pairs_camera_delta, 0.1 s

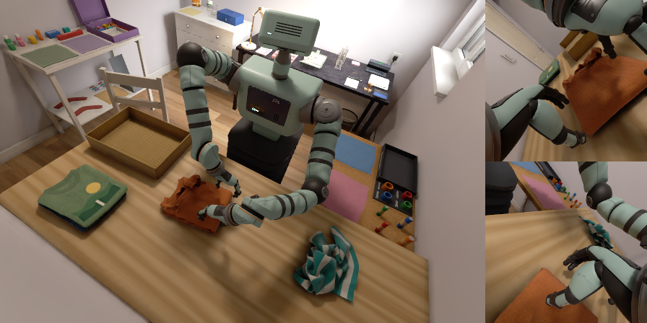R -60 107 865, -19 62 76, 92 38 -9, 58, tips 13 4 105, 18 75 105, 3 75 105. L -97 199 766, -22 62 76, 92 38 -4, 58, tips 12 -4 104, 18 -74 105, 3 -75 105. Base. Camera 794, 12 -65 -75

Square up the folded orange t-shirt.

R: position x=-2 y=+9 z=+10 grip=+1 thumb thumb_x=+0 thumb_y=+0 thumb_z=+0 index index_x=+0 index_y=+1 index_z=+0 middle middle_x=+0 middle_y=+1 middle_z=+0 | L: position x=-8 y=+10 z=+15 rotation rx=+0.0 ry=+0.4 rz=+0.4 grip=+1 thumb thumb_x=+0 thumb_y=+0 thumb_z=+0 index index_x=+0 index_y=-1 index_z=+0 middle middle_x=+0 middle_y=+0 middle_z=+0 | base forward=+0 left=+0 turn_left=+0.0
